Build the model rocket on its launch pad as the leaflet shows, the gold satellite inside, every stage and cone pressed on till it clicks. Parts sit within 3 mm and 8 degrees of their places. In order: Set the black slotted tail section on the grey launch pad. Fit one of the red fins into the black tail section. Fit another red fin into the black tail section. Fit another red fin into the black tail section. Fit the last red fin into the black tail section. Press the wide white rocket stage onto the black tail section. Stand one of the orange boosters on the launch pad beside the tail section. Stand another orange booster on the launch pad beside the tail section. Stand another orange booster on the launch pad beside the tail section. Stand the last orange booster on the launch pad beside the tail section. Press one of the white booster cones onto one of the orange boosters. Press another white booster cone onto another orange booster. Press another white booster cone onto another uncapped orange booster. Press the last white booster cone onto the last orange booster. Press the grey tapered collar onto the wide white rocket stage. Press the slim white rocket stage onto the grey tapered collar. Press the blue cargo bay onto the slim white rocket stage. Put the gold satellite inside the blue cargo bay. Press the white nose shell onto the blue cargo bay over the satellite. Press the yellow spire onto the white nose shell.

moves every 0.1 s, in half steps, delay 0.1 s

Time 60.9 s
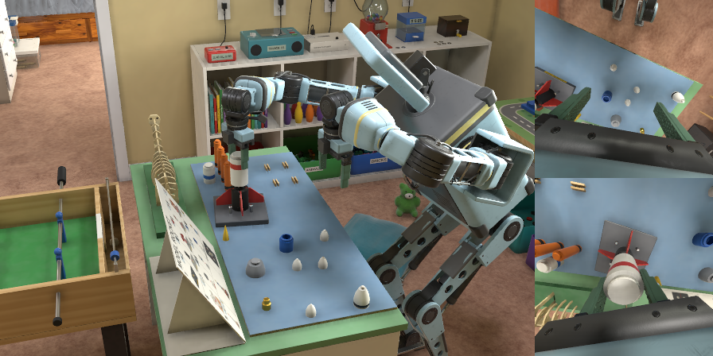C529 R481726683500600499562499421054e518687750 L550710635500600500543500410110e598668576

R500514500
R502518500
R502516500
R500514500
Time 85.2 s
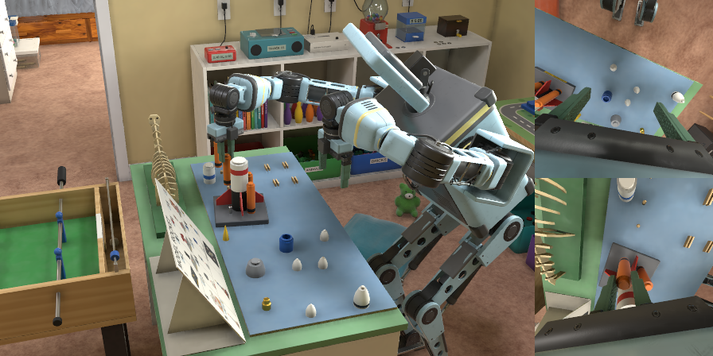C529 R470729695498600500574501567025e519689754 L550710635500600500543500410110e598668576

R502522484
R501514494
hold
hold
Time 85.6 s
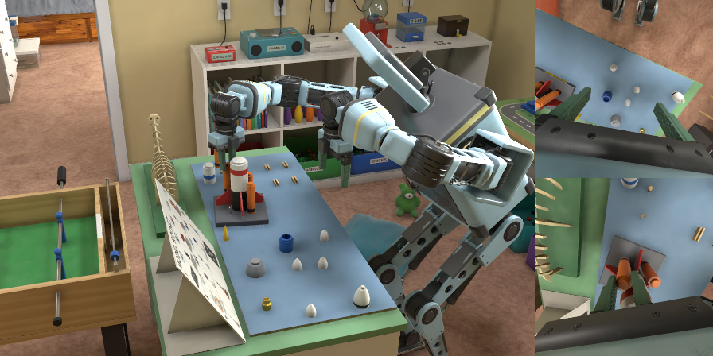C529 R471733690498600499574502567025e518691751 L550710635500600500543500410110e598668576

hold
hold
R500508502
R500516502500498500500
R500520500
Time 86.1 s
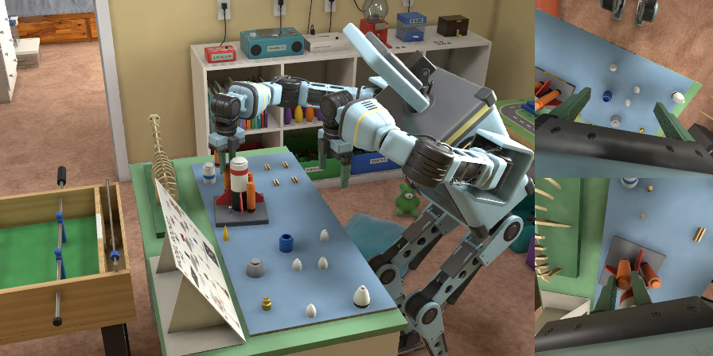C529 R471735690499600499574502567025e518691752 L550710635500600500543500410110e598668576

R500518500
R500524500
R500530500
R500528500
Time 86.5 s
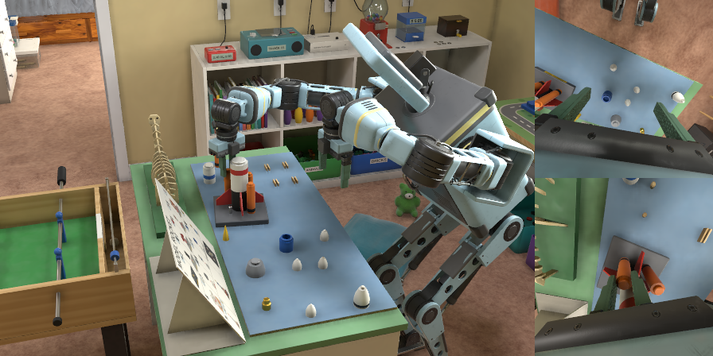C529 R471740690499600499574502567025e518694752 L550710635500600500543500410110e598668576

R500520500e500502502
R500512500
hold
hold
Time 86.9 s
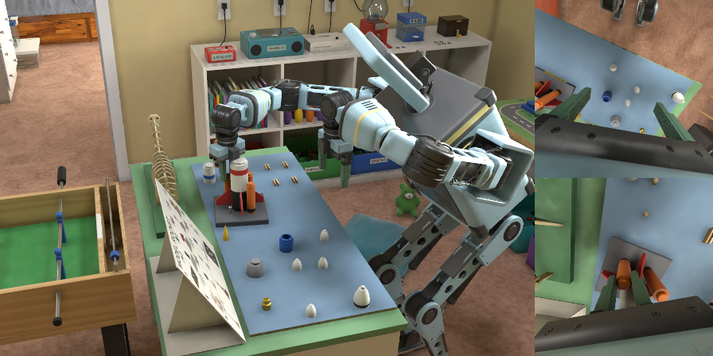C529 R471743690498600499574502567025e518695753 L550710635500600500543500410110e598668576

hold
R500504500500500500518
hold
hold
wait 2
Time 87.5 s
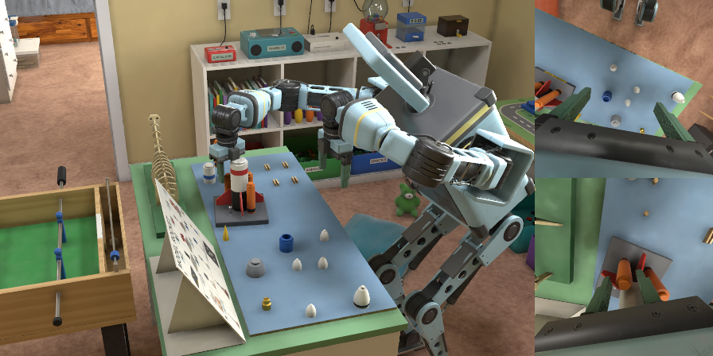C529 R471743690499600499574502567043e518695753 L550710635500600500543500410110e598668576

hold
R500478500
R500458504
R495452524
R490460547
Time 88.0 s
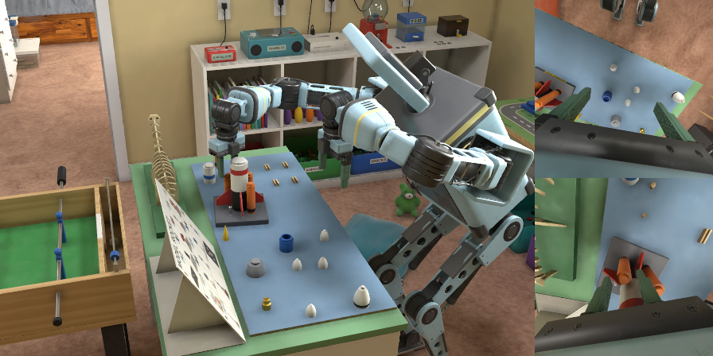C529 R471738691498600499574502567043e518693753 L550710635500600500543500410110e598668576

R483474577
R481490596
R479500606500500498500e517498564
R479502606e519498561
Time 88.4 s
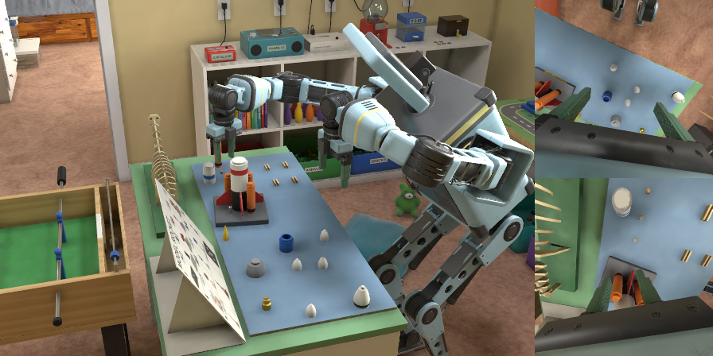C529 R467733709498600499574502567043e520692763 L550711635500600500543500410110e598668576

R477502606e521502557
R477502606e520504551
R479502606e521504547
R479504606e519504541
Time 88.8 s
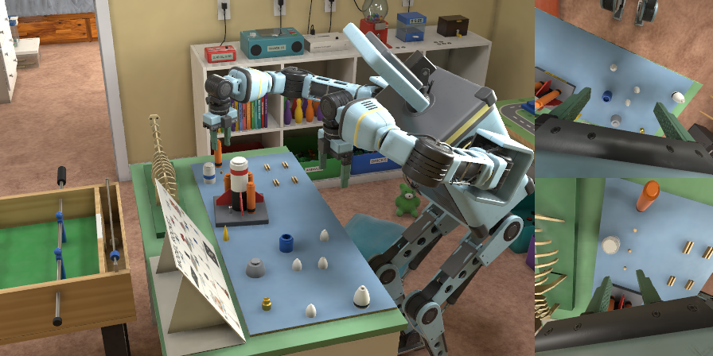C529 R462734732499600499574501567043e524692775 L550711635500600500543500410110e598668576

R478504604e518500534
R480508602
R481512592
R485518577
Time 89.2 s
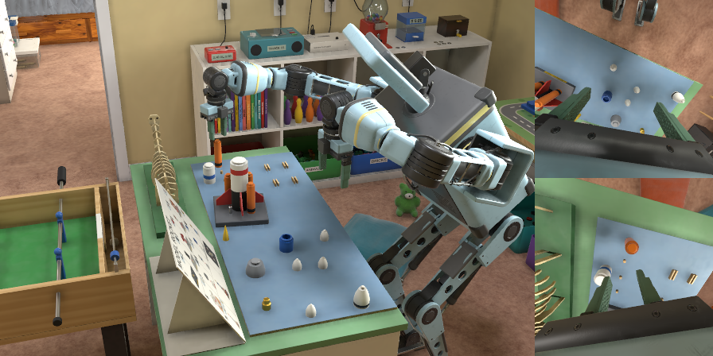C529 R457735755499600499574501567043e528693783 L550711635500600500543500410110e598669576

R490524549
R495524524
R497516508
R500506502
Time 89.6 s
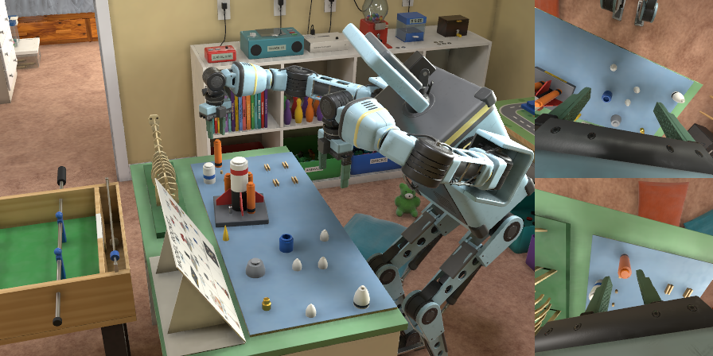C529 R455740764499600499574501567043e529695785 L550710635500600500543500410110e598668576

hold
hold
hold
R500518500
R500536500
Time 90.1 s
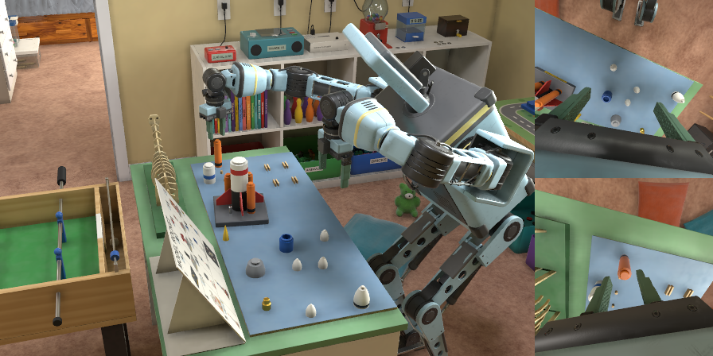C529 R455740764499600500574501567043e529695786 L550710635500600500543500410110e598668576

R500538500
R500528500
R502516500
R500506500
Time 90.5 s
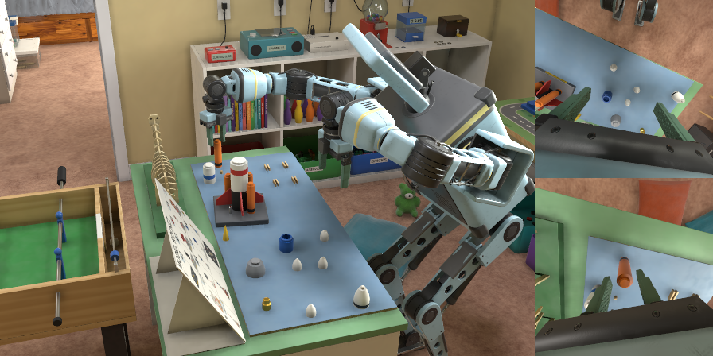C529 R455747764499600500574501567043e530698786 L550711635500600500543500410110e598668576

hold
hold
R500500500500500500460
R500500500500500500460
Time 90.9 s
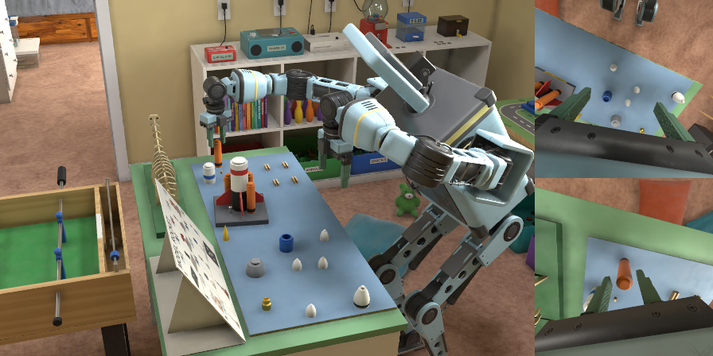C529 R455748764499600499574501567043e530698786 L550710635500600500543500410110e598668576

R500500500500500500461
hold
hold
hold
R500478500
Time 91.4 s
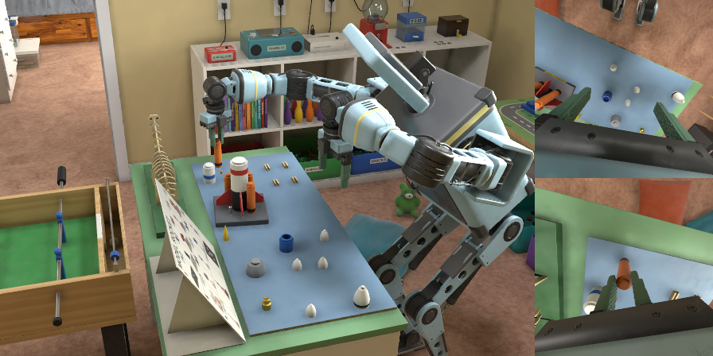C529 R455748764499600499574501567025e530698786 L550710635500600500543500410110e598668576

R501452494500496500500
R505434470500486500500
R511430445500474500500e492466485
R513434425500464498500
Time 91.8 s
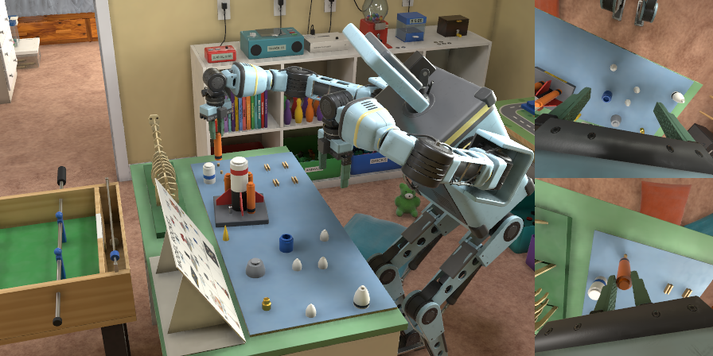C529 R456737760498600499569502573025e529695785 L550710635500600500543500410110e598668576

R514440413500458498500
R517444409498456500500
R516446411498456500500
R517444411500456500500
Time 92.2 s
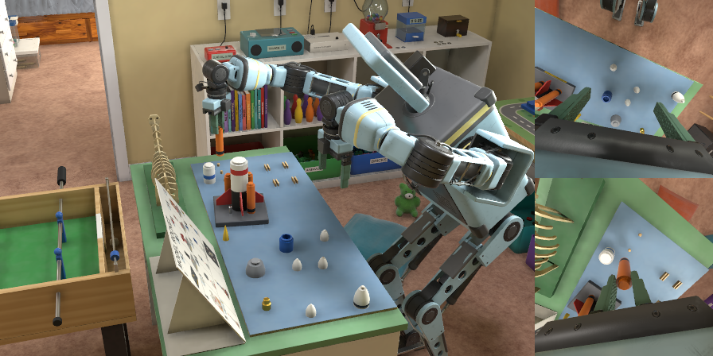C529 R459724742499600499543501590025e526689779 L550711635500600500543500410110e598668576

R517446407500456500500
R515446407500456500500e485468442
R515446411500456500500e489464440
R516444411500458500500
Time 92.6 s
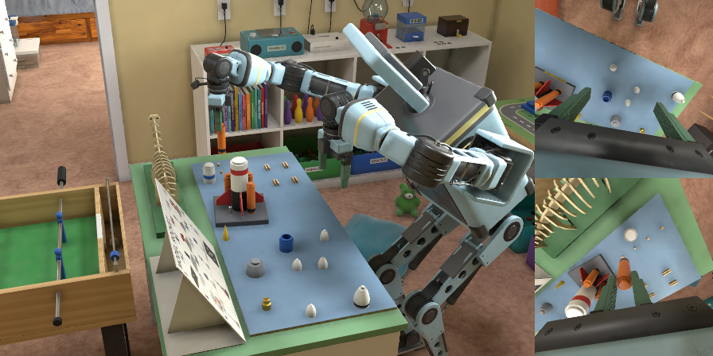C529 R463712722499600499510501600025e523684767 L550711635500600500543500410110e598668576

R517444409498458500500
R517446409498456500500
R517448409500456500500
R517450407500456502500
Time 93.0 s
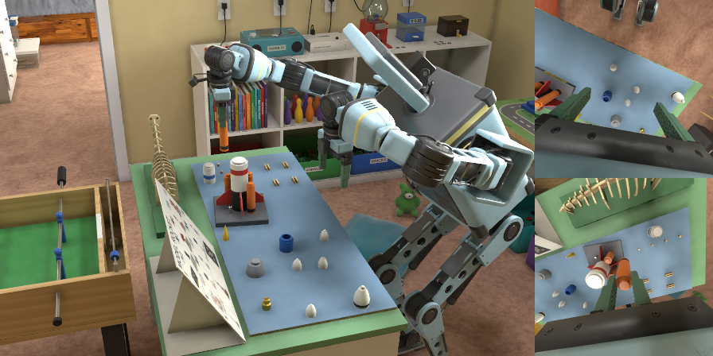C529 R467700702500600499477501597025e521677752 L550710635500600500543500410110e598668577

R517456407500456502500
R514466413500456500500
R514480419500460500500
R511508437500470500500e514494449
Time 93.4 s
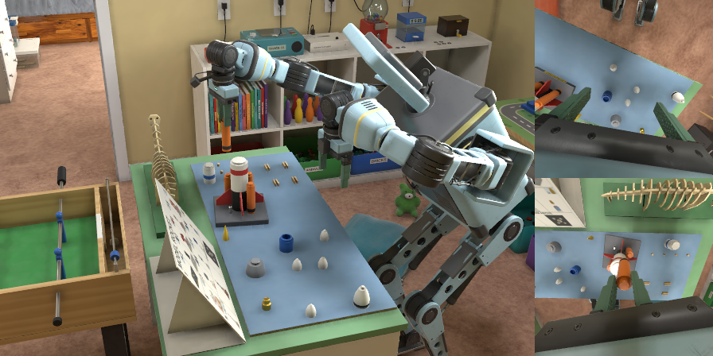C529 R471691682500600499446501584025e523670731 L550710635500600500543500410110e598668577

R507532457500478502500
R503546476498486500500
R503552488
R501554494500498500500
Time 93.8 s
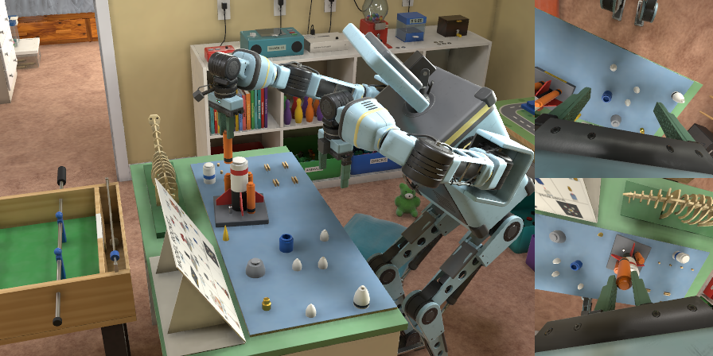C529 R473699674500600498434501575025e524672725 L550710635500600500543500410110e598668576

R500552496
R500552498
R500552500
R500554502
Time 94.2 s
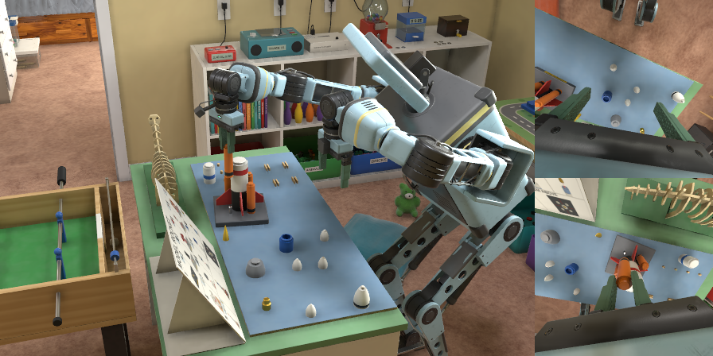C529 R473710673499600499434501575025e521678729 L550710635500600500543500410110e598668576

R500552502
R500552500e496520518
R500552500
R500552500
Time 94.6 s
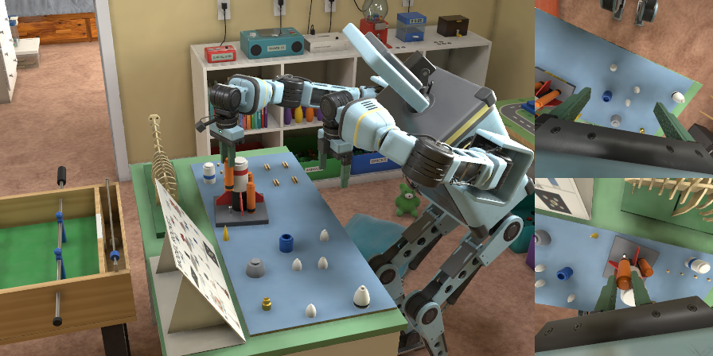C529 R473722673499600499434501575025e519684733 L550710635500600500543500410110e598668576

R500552500
R500542500
R502530500
R500516500
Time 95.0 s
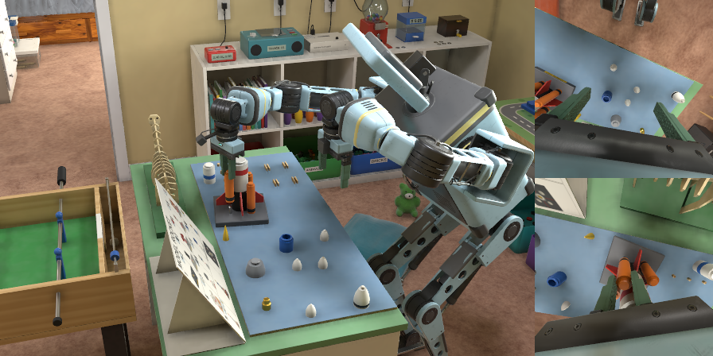C529 R473732673500600498434501575025e518690736 L550711635500600500543500410110e598668576

hold
hold
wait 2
R500508500502498500500
R502516502
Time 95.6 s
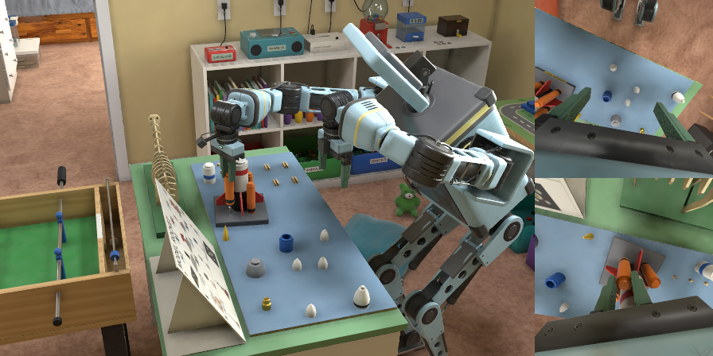C529 R473733673499600498434501575025e518691736 L550710635500600500543500410110e598668576

R502520502
R500520502
R500524500
R500530500
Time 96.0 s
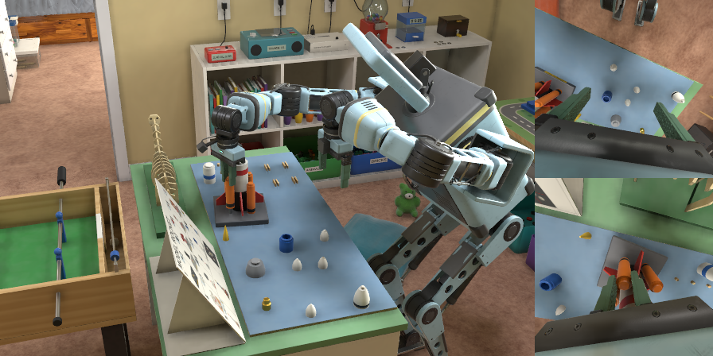C529 R473738673499600499433500574025e518693736 L550710635500600500543500410110e598668576

R500528500
R500522500
R500512500
hold
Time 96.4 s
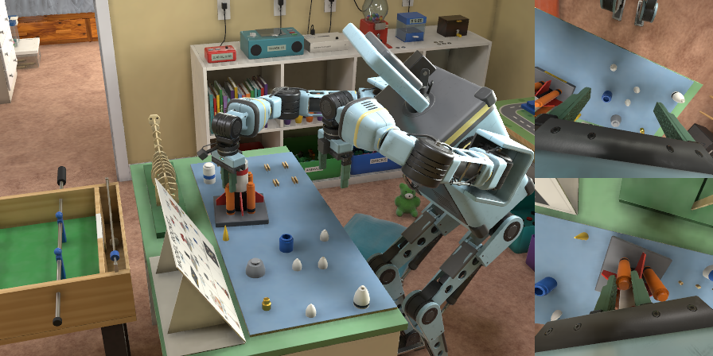C529 R473743673499600499433500574025e517696737 L550710635500600500543500410110e598668576

hold
R500502500500500500518
hold
hold
hold
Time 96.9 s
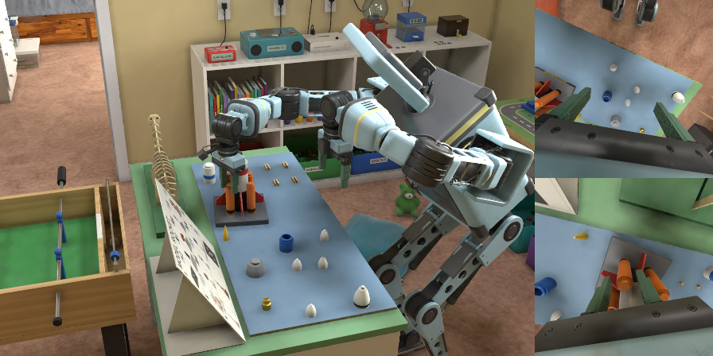C529 R473743673499600499433500574043e517696737 L550711635500600500543500410110e598668576

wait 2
R498478500 L512502481500496500500
R500456496 L527504459500490500500
R513454479e502470482 L542506434500486500500
R527470459 L552508418500484500500
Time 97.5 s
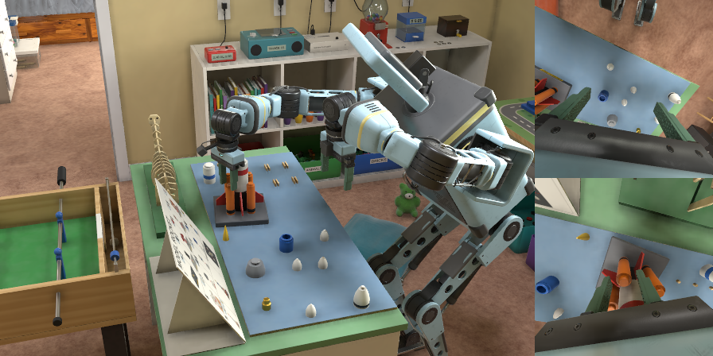C529 R473739673499600499433500574043e517694736 L553711631500600500546500411110e602669573

R540492436500502500500 L557508410500482500500
R556512422 L559508410500480498500e583516441
R571524426 L559510412500480498500e589514448
R584528439500502500500 L559508412500480500500
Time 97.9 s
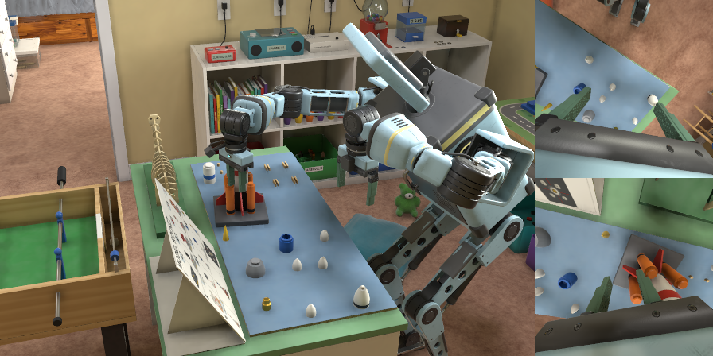C529 R482736660500600499434500575043e519692728 L565713612500600501558500418110e618673559

R593528459 L557508412498482500500
R600526472e498510502 L555508412498482498500
R603526482500502498500e499506508 L552508421500482498500
R604526486 L544506435500486500500
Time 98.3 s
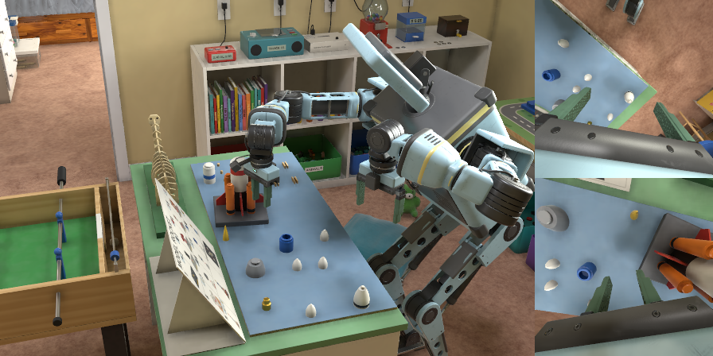C529 R502742650499600499434500575043e519695726 L578715593500600500569500427110e638679550

R606524488 L532506453498490500500
R606526488 L520504470498494498500
R604526488498502498500 L508500485
R600528488e505512476 L501500494500498500500
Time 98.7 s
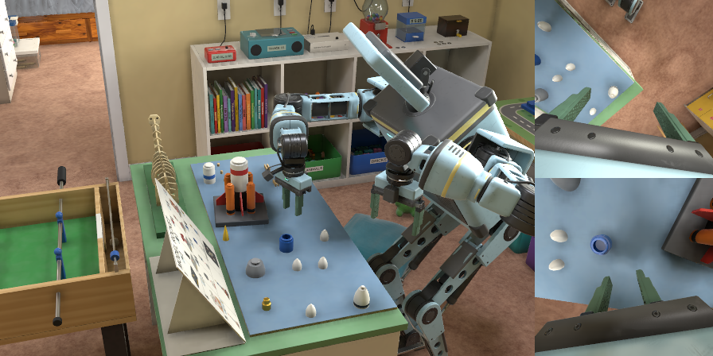C529 R526747648500600499435501576043e519698725 L585716582500600500575500433110e650682547

R588532490 L500500500
R573536493500500500500
R547534495
R523528497
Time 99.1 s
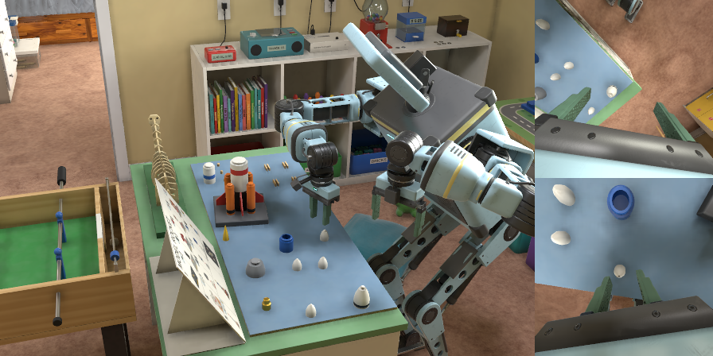C529 R545755646500600498436501577043e520702720 L586716581500600500575500434110e651683547

R506516499
hold
hold
R500500502
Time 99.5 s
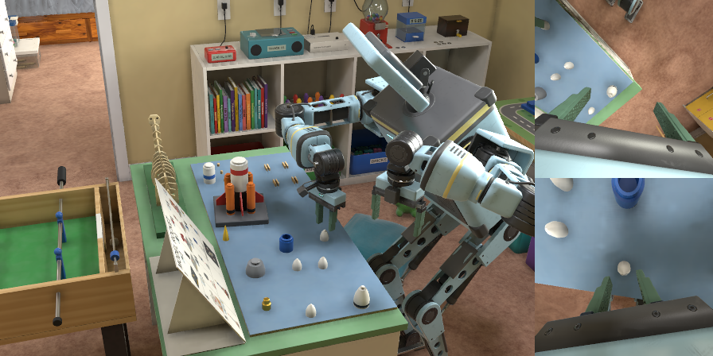C529 R548758646500600498436502577043e521704719 L586716581500600500575500434110e651683547

hold
R500500500
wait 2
R500514500
R500530500
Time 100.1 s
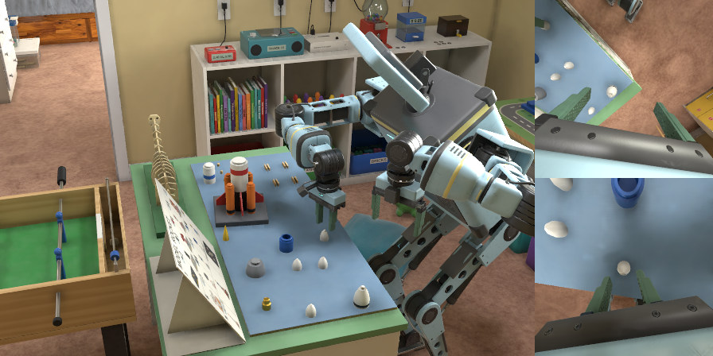C529 R548758646500600498436502577043e520704719 L586716581500600500575500434110e651683547

R500540500
R498540500
R498532500
R500522500502500500500
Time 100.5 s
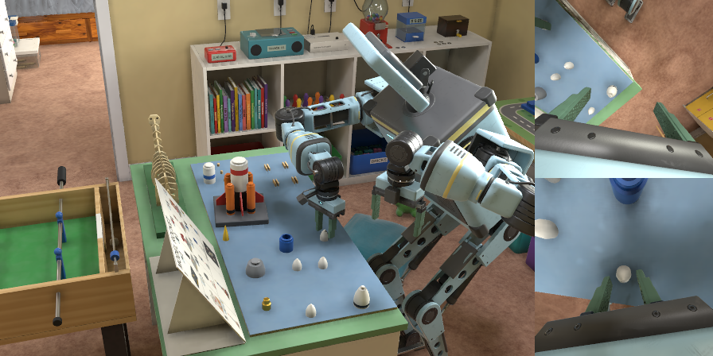C529 R548766646501600498436502577043e521708719 L586716581500600500575500434110e650683547

R500512500
R500504500
hold
R500500500500500500460
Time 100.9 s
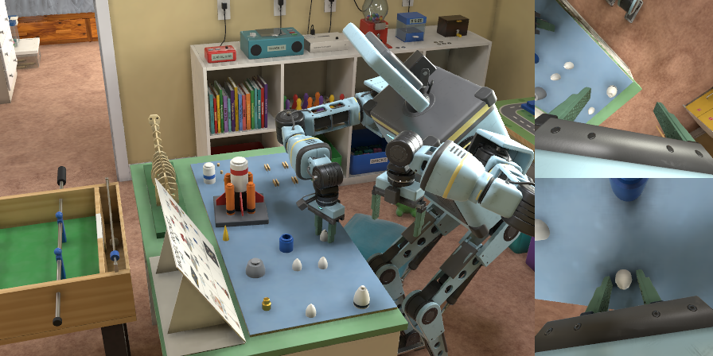C529 R548769646500600499436501577043e521710719 L586716581500600500575500434110e651683547

R500500500500500500460
R500500500500500500462
hold
hold
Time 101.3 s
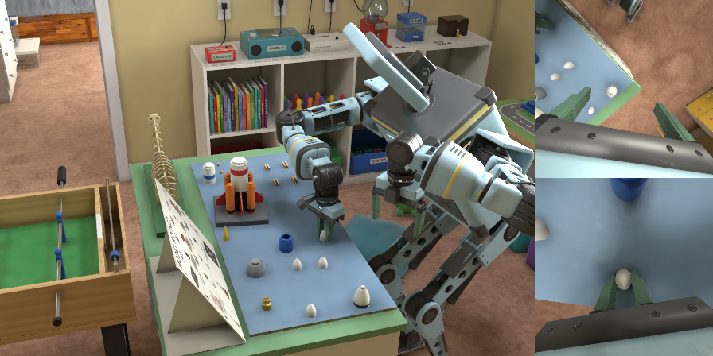C529 R548769646500600499436501577026e521710719 L586716581500600500575500434110e651683547

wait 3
R496478502
R485456506e492468513
R460442515 L500500500
R437438525
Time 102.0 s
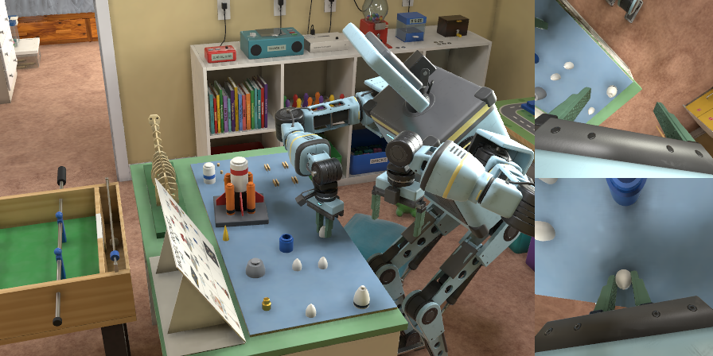C529 R546764646500600499436501577026e520707720 L586716581500600500575500434110e651683547

R422438529
R418444533
R416446532
R418446533
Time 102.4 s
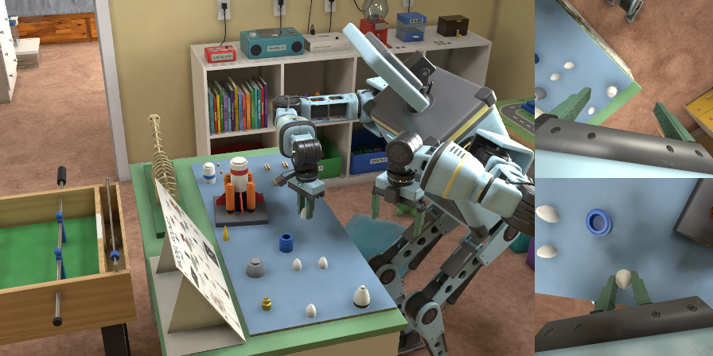C529 R531751652500600499436501577026e518700729 L586716581500600500575500434110e650683547

R416446532500502500500
R415448534e499468524
R416446532
R416446532
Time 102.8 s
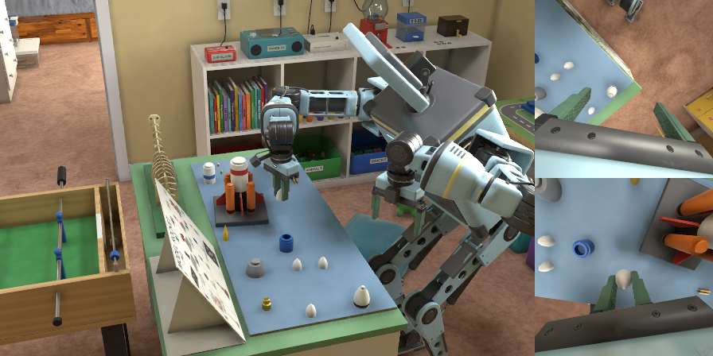C529 R512739659501600499436501577026e518694736 L586716581500600500575500434110e650683547

R415448534
R415448534
R415452534
R418462533502500502500
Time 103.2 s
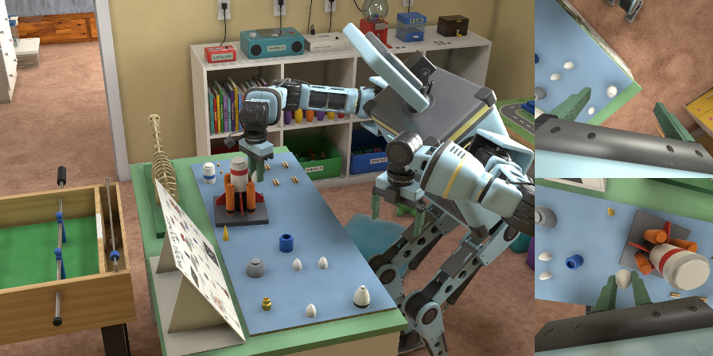C529 R493728666501600499436501577026e518689738 L586716581500600500575500434110e650683547

R428486528
R443514521
R462538516e496510496
R477550509
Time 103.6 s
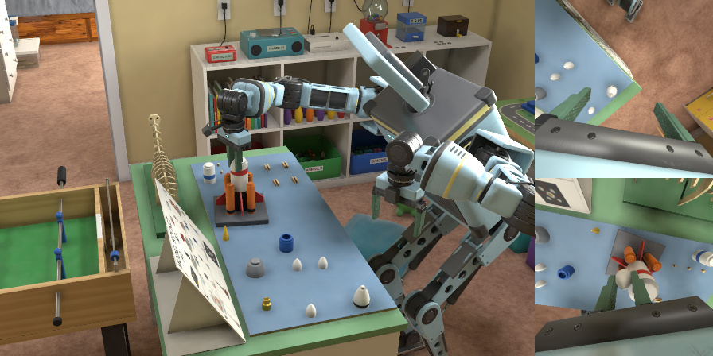C529 R477724672500600500436500577026e518687736 L586716581500600500575500434110e650683547

R489544505
R496532502
R500516500
R500506500
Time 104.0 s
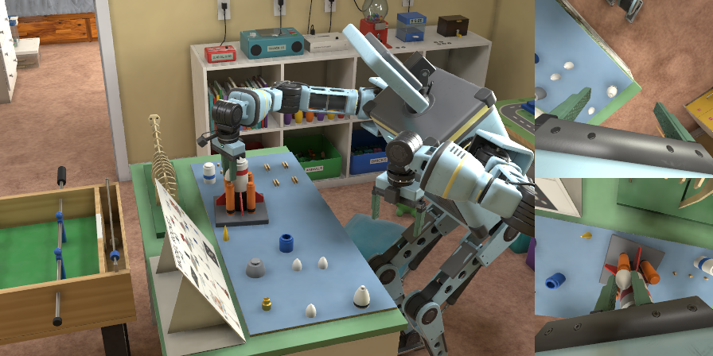C529 R474733674500600500436500577026e518691736 L586716581500600500575500434110e650683547

hold
hold
hold
R502508500
R502516500
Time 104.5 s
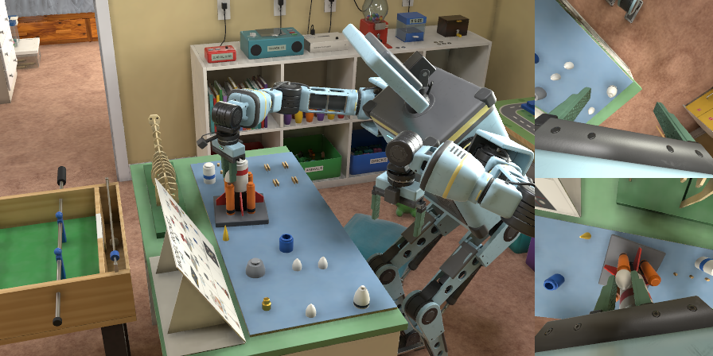C529 R474734674500600500436500577026e518691737 L586716581500600500575500434110e650683547

R500518502
R500516502
R500516500
R500514500
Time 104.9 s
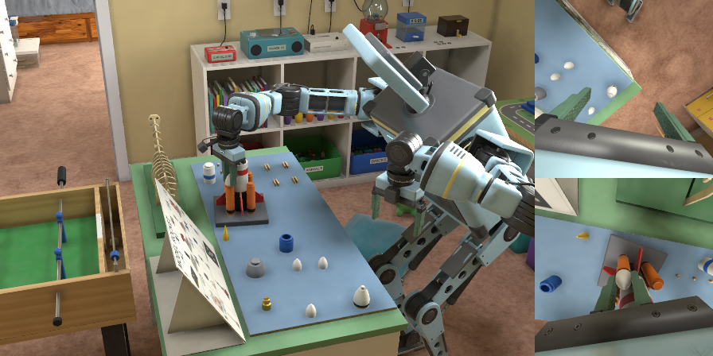C529 R474738674500600500436500577026e517693737 L586716581500600500575500434110e650683547

hold
hold
R498514500
R498524500
R500532500502500500500
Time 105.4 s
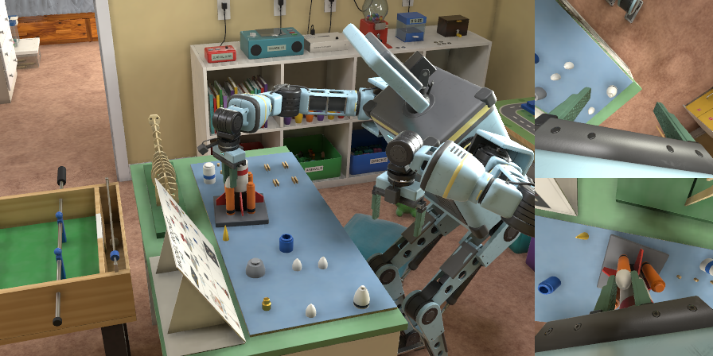C529 R474739674499600500436500577026e517694737 L586716581500600500575500434110e650683547

R500538502
hold
hold
R498522502
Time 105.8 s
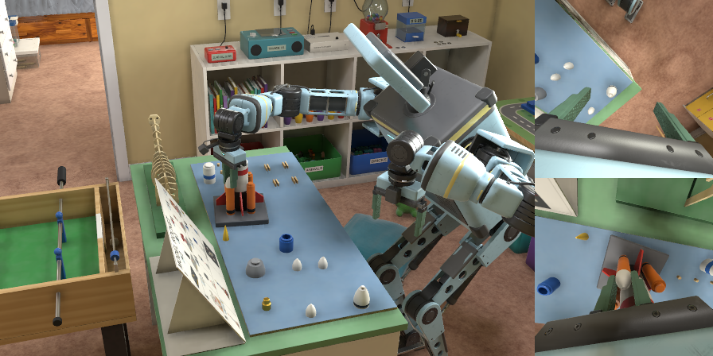C529 R474739674498600500436499577026e517694738 L586716581500600500575500434110e650683547

R498508502
R500498500
R500490500
R500488500
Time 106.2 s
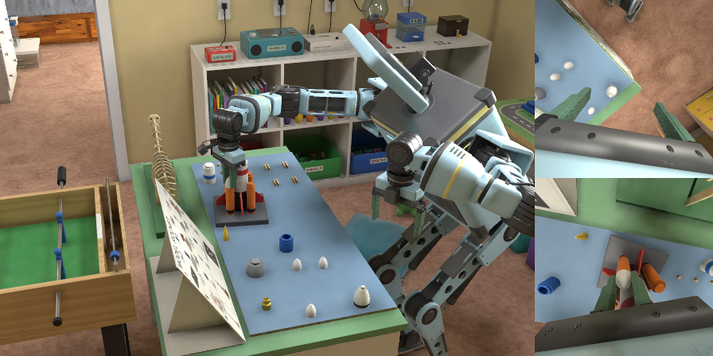C529 R474739674499600500436499577026e517694737 L586716581500600500575500434110e650683547

hold
hold
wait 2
R500504502e500496500
R500510502500500500517e500496502
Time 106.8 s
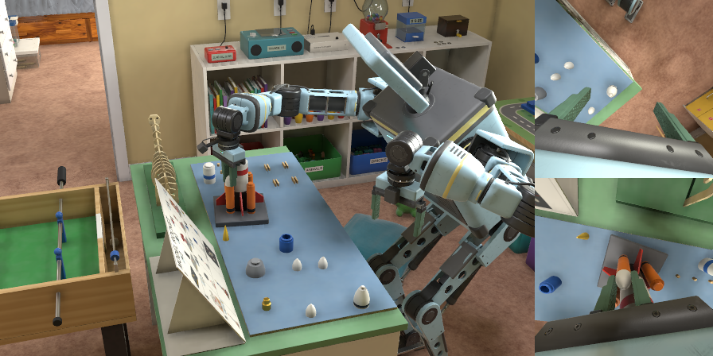C529 R474738674499600500436499577026e517694737 L586716581500600500575500434110e650683547

hold
hold
hold
hold
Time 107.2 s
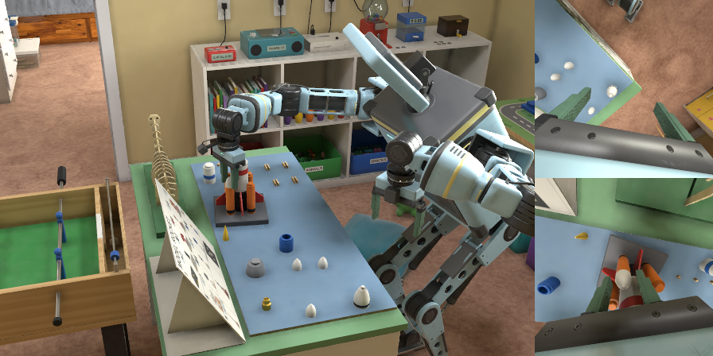C529 R474739674500600500436500577043e517693737 L586716581500600500575500434110e650683547

hold
R500484500
R500464500
R500442498
R502426498500504500500
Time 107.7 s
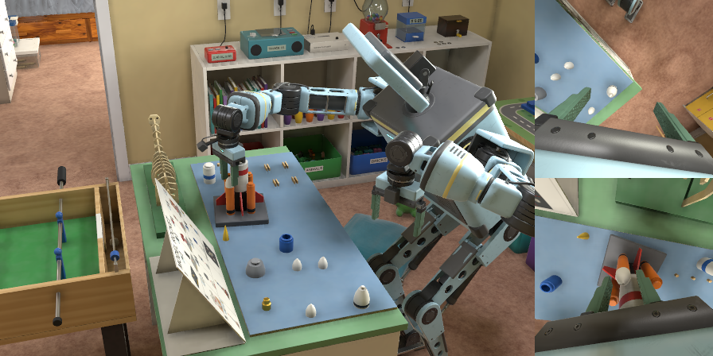C529 R474735674499600500436499577043e518692737 L586716581500600500575500434110e650683547

R502418496500524500500
R503418494498546500500
R503428494498548500500
R503440494500540500500e512464481
